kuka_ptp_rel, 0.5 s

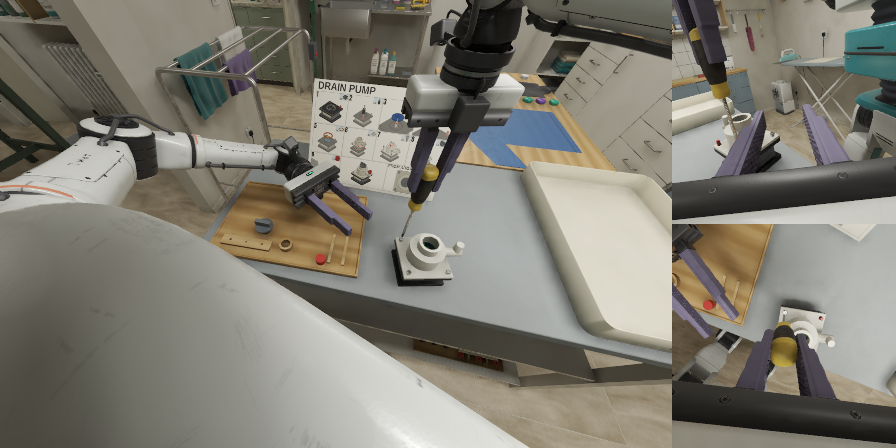R joints 111 -4 -99 63 -66 91 -148, 476 66 252, 0 0 -100, 56 -83 0, 29. L joints 67 58 -96 79 -7 81 63, 401 156 164, -26 -96 -5, -96 27 0, 50. Torso joints 375. Base. Head 32 52. Camera 134 39 527, 52 32 -79, 53 -85 0

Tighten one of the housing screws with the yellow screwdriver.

R: PTP_REL {A1 -0.47, A2 0.32, A3 -0.15, A4 0.14, A5 -0.30, A6 -0.45, A7 -0.99}
R: GRIP(18.7)
L: PTP_REL {A1 0.01, A2 -0.08, A3 -0.01, A4 -0.10, A5 0.01, A6 0.02, A7 0.03}
